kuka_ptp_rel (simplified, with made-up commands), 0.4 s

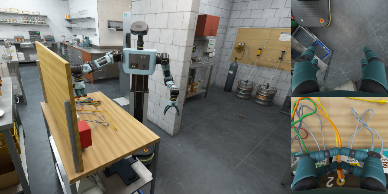R joints 63 42 -44 64 61 -105 -29, 567 -374 1058, -2 3 -100, 78 63 0, 0, tips 19 -6 109, 19 8 110, -19 8 109, -19 -9 110. L joints -29 14 14 122 19 -95 -94, 271 339 835, 0 0 -100, 0 100 0, 112, tips 19 66 131, 19 -66 131, -19 -66 131, -19 66 131. Torso joints 810. Base. Camera 1600 129 1540, -92 -3 -39, -6 100 5

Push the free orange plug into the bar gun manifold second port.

R: PTP_REL {A1 2.30, A2 -2.00, A3 -0.19, A4 -6.49, A5 -0.54, A6 0.17, A7 -1.42}
R: GRIP(0.1)
L: PTP_REL {A1 -0.11, A2 -0.03, A3 0.03, A4 0.11, A5 0.00, A6 0.03, A7 0.00}
